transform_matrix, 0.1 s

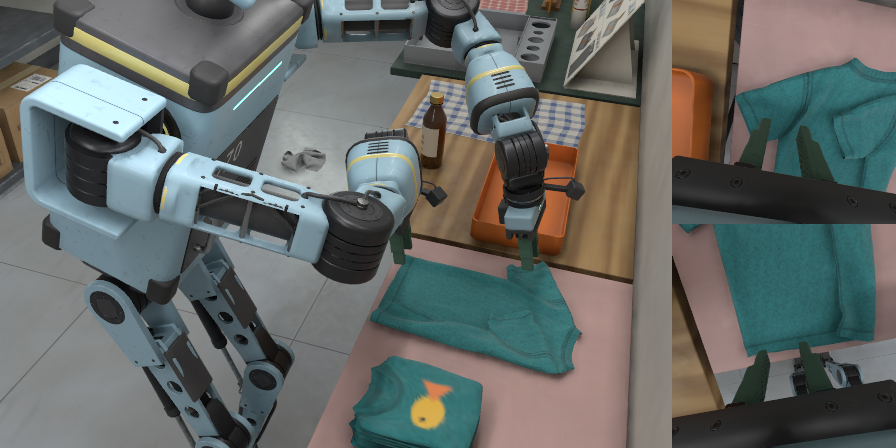R 358 108 873, 18 0 -98, 1 -100 0, 36. L 579 171 871, 23 -2 -97, -7 -100 1, 32. Base. Camera 599 -904 1703, -28 75 -60, 94 35 0
right matrix: 0.983 0.013 0.184 0.358 0.013 -1.000 0.004 0.108 0.184 -0.002 -0.983 0.873; gripper: 0.036
left matrix: 0.970 -0.070 0.233 0.579 -0.066 -0.998 -0.024 0.171 0.234 0.008 -0.972 0.871; gripper: 0.032
base: 0.000 0.000 0.000

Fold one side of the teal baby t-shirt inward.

right matrix: 0.979 0.013 0.203 0.358 0.013 -1.000 0.002 0.123 0.203 0.001 -0.979 0.867
left matrix: 0.968 0.061 0.242 0.578 0.060 -0.998 0.010 0.183 0.242 0.005 -0.970 0.866
